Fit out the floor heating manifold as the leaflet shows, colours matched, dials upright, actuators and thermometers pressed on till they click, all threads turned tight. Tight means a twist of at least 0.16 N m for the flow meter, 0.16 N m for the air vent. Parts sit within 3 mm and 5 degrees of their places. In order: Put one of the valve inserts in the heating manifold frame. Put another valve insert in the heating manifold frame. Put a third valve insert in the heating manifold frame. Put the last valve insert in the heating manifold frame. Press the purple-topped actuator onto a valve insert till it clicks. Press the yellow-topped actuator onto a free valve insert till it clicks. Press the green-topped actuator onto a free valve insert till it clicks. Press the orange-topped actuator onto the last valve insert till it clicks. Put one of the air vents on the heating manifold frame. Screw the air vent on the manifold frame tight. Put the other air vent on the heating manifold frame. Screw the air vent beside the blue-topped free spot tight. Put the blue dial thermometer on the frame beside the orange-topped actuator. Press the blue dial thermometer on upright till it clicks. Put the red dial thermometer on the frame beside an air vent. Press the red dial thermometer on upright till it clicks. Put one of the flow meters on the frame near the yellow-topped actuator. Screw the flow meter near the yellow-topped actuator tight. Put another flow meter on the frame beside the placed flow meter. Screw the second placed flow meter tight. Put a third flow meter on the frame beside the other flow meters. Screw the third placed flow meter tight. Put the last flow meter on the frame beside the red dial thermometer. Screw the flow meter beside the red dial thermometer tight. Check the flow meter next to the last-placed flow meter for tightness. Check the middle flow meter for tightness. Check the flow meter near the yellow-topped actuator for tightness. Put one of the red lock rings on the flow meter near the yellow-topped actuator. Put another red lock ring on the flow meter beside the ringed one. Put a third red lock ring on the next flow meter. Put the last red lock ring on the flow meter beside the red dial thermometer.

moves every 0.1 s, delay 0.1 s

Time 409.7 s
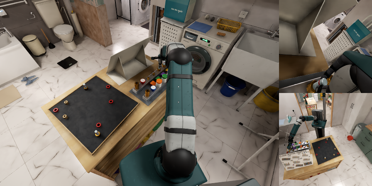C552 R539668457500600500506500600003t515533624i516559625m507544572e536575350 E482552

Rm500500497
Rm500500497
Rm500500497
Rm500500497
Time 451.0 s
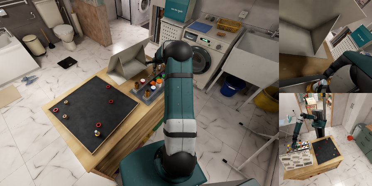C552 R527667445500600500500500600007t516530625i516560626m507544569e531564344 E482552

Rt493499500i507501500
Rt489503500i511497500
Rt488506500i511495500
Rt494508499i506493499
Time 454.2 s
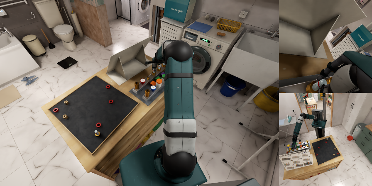C552 R527668445500600500500500600000t509534625i523554625m507544569e531564344 E482552

Rt512516494i496485493
Rt511517494
Rt510518494i499484494
Rt504500500i499501500
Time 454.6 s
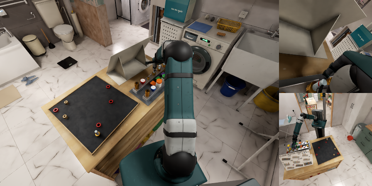C552 R527668445500600500500500600003t514532625i517557625m507544569e531564344 E482552

Rt502497500i499504500
Rt502496500i499505500
Rt498497499i502503499
Rt492500500i507500500
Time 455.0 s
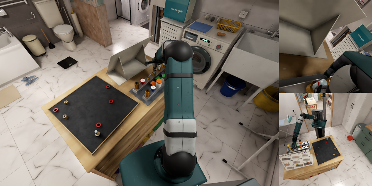C552 R527668445500600500500500600008t517529625i516561626m507544569e531564344 E482552

R500500500t488503500i511497500
Rt488506500i511494500
Rt495508499i505493499
Rt505512499i498489498
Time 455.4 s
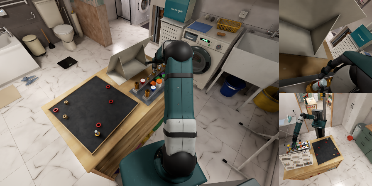C552 R527668445500600500500500600004t504532625i528558626m507544569e531564344 E482552

Rt512515497i493485495
Rt515510499
hold
Rt513510497i494489495
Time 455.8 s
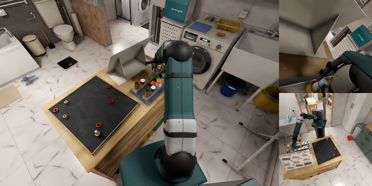C552 R527668445500600500500500600000t507536625i526552625m507544569e531564344 E482552

Rt513512496i494488494
Rt513513495
Rt513515495
Rt512516494
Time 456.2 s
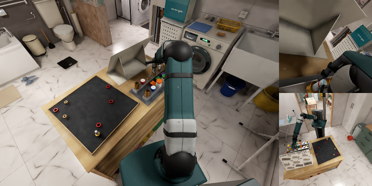C552 R527668445500600500500500600001t509534625i522555625m507544569e531564344 E482552

Rt511517494i497485494
hold
Rt506500500i495502500
Rt505498500i498503500
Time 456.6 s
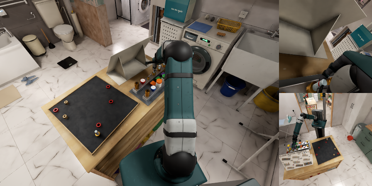C552 R527668445500600500500500600003t514532625i517557626m507544569e531564344 E482552

Rt503496500i499505500
Rt500497499i501503499
Rt494498500i506502500
Rt489502500i510498500
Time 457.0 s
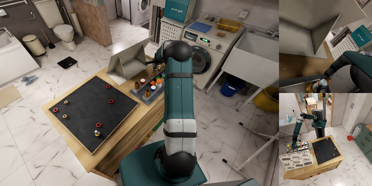C552 R527668445500600500500500600009t516529624i518561625m507544569e531564344 E482552

Rt487505500i511495500
Rt492507500i507493500
Rt500510499i500491498
Rt509514498i494486496
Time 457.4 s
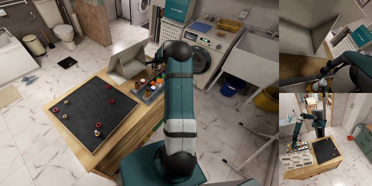C552 R527668445500600500500500600000t504535625i528555626m507544569e531564344 E482552

Rt513515497i493484494
Rt514510498i495489496
hold
Rt513511497i494489495
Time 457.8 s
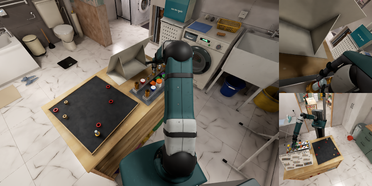C552 R527668445500600500500500600000t507536625i526552625m507544569e531564344 E482552

Rt513512496i494488494
Rt513514495
Rt513516494
hold
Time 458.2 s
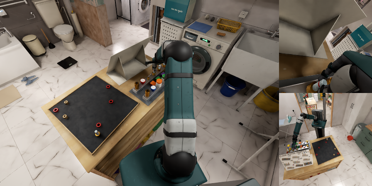C552 R527668445500600500500500600002t511533625i520556626m507544569e531564344 E482552

hold
Rt508518493i499484493
Rt503499500i496502500
Rt503496500i497505500
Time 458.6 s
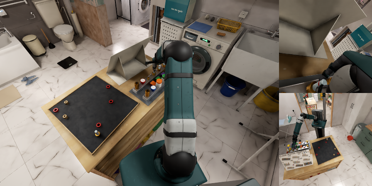C552 R527668445500600500500500600003t515532625i517557626m507544569e531564344 E482552

Rt501496500i500505500
R501501500t496497500i504503500
Rt491500500i509500500
R500500500t487504500i511496500
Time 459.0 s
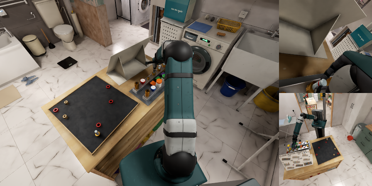C552 R527668445500600500500500600009t515528625i518562626m507544569e531564344 E482552

Rt489506500i510494500
Rt497509499i503492498
Rt506513498i496488496
Rt512516497i492484494
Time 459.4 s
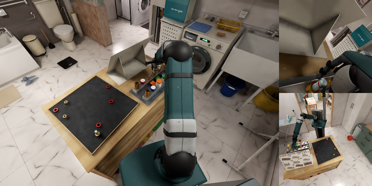C552 R527668445500600500500500600000t504535625i528554625m507544569e531564344 E482552

Rt514510498i494489496
hold
Rt514510497
Rt513512497i496488495
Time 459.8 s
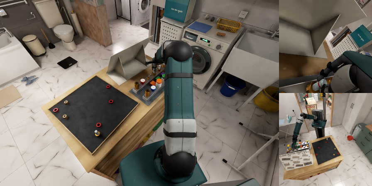C552 R527668445500600500500500600000t507535625i524553625m507544569e531564344 E482552

Rt513513495i496488494
Rt513515495i496487494
Rt513516494i496486493
hold
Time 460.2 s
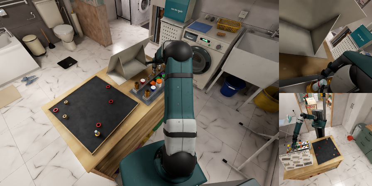C552 R527668445500600500500500600001t509534624i522555626m507544569e531564344 E482552

hold
Rt505500500i498501500
Rt504497500i500504500
Rt503496500i500505500
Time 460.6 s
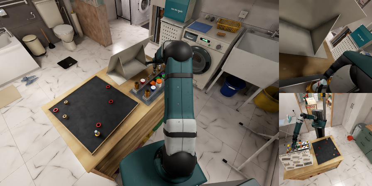C552 R527668445500600500500500600005t515531625i516558626m507544569e531564344 E482552

Rt499497500i502503500
Rt493499500i507501500
Rt488503500i510497500
R500500500t488506500i511494500
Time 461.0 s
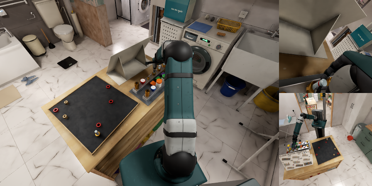C552 R527668445500600500500500600009t513528625i520562626m507544569e531564344 E482552

Rt494507499i506493499
Rt503511499i499490498
Rt510514497i493485495
Rt512515497i492484495
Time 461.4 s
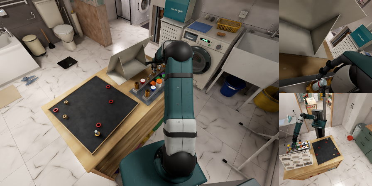C552 R527668445500600500500500600000t505536625i527553625m507544569e531564344 E482552

Rt514510498i495489496
hold
Rt514512497i497489495
Rt513513496i495488494
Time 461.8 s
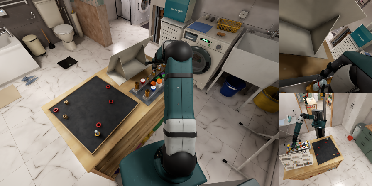C552 R527668445500600500500500600000t508535625i525553626m507544569e531564344 E482552

Rt513514495i495487493
Rt513516494i496486493
hold
Rt513517494
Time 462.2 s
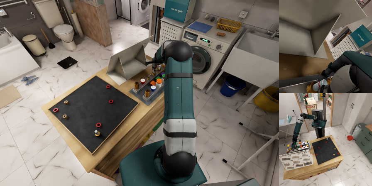C552 R527668445500600500500500600001t508533624i520555625m507544569e531564344 E482552

Rt513518494
Rt509498500i497504500
Rt509495500i497507500
Rt506495500i498506500
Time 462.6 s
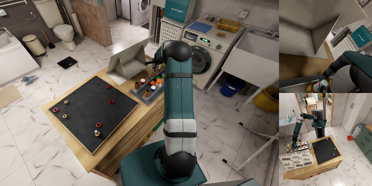C552 R527668445500600500500500600006t515531625i516559626m507544569e531564344 E482552

Rt497498500i504503500
Rt490501500i509499500
Rt488505500i512495500
Rt491507500i509493500
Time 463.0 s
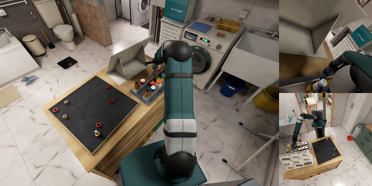C552 R527668445500600500500500600007t508530625i524560626m507544569e531564344 E482552

Rt499509500i502491499
Rt508513498i495487496
Rt512515497i492484494
Rt514510498i494489496
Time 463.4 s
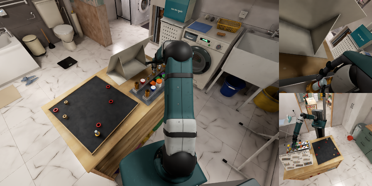C552 R527668445500600500500500600000t506537625i525552625m507544569e531564344 E482552

hold
Rt514511497i495489495
Rt514512496i495488494
Rt514513496
Rt515514495
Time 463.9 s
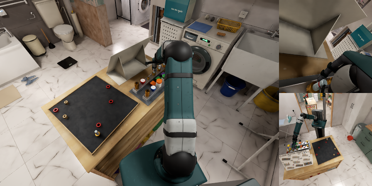C552 R527668445500600500500500600000t505535624i522553625m507544569e531564344 E482552

Rt515515495i497487494
Rt516516495
Rt516516495
Rt512498501i497504501
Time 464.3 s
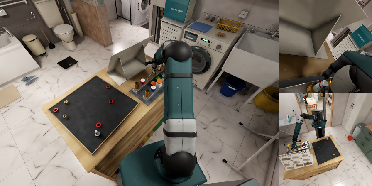C552 R526668445500600500499500600000t504534624i518554625m507544569e531564344 E482552

Rt513495501i498507501
Rt512495500i498508500
Rt501497500i503504500
Rt493500500i508500500
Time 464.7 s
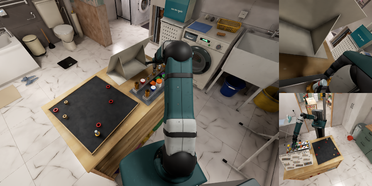C552 R527668445500600500500500600010t516528624i517562626m507544569e531564344 E482552

Rt488504500i511497500
Rt488506500i510494500
Rt495508500i505493499
Rt504511499i497489497
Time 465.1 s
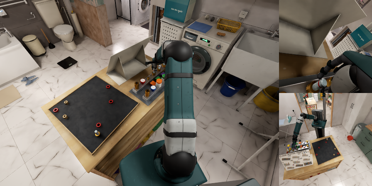C552 R527668445500600500500500600000t504535625i528555625m507544569e531564344 E482552

Rt512515498i493484495
Rt515510498
Ri495489496
R500501500t513510497
